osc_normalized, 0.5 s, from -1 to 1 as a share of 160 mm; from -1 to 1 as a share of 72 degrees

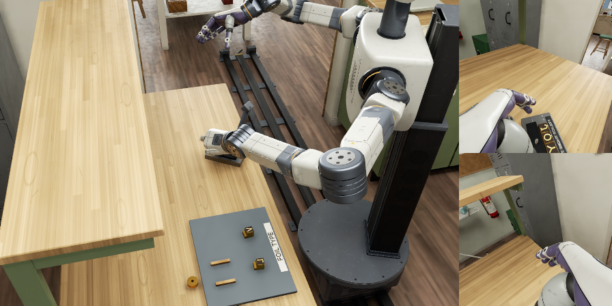R 584 -78 265, 33 70 -64, 88 -47 -6, 96, tips 15 -12 123, 21 106 124, 4 106 125, -13 107 122, -28 104 102. L 506 198 72, -13 -62 -77, -98 20 0, 96, tips 15 12 123, 23 -106 124, 7 -97 127, -10 -40 66, -21 -39 59. Base. Camera 326 1281 1004, 11 -74 -66, -99 -15 0

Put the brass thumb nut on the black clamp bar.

[-0.025, 0.079, -0.077, -0.022, -0.007, 0.047, -1.00, 0.000, 0.000, 0.000, 0.000, 0.000, 0.000, 0.000, 0.000, 0.000, 0.000, 0.000, 0.000, 0.000, 0.000, 0.000, 0.003, 0.122, -0.001, 0.014, -0.002, 0.034, -0.64, 0.005, -0.088, 0.014, 0.000, 0.091, 0.004, -0.005, 0.055, -0.004, 0.000, 0.000, 0.000, 0.000, 0.000, 0.000, 0.000, 0.000, 0.000]
